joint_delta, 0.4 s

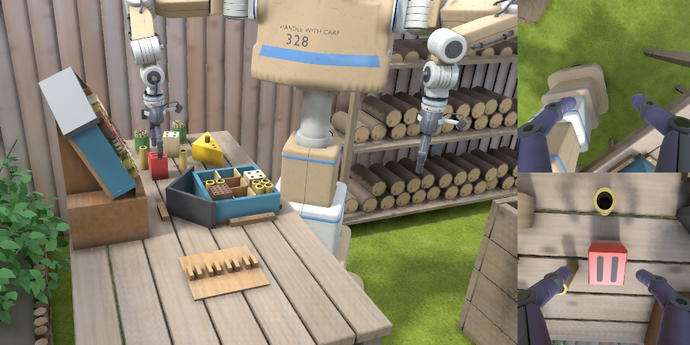R joints 91 73 -124 110 -59 -10 87, 268 -455 97, -1 0 -100, 80 60 0, 80, tips 0 -49 146, 0 48 147. L joints 106 54 -119 126 -71 -2 -29, 299 330 190, 0 -1 -100, 99 -15 0, 68, tips 0 42 146, 0 -42 146. Torso joints 609. Base. Camera 1557 205 715, -87 -22 -44, -26 96 4

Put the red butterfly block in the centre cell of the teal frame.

R498496501502500498506499t500500500i500500500 L500500500500500500500501t500500500 B500500500
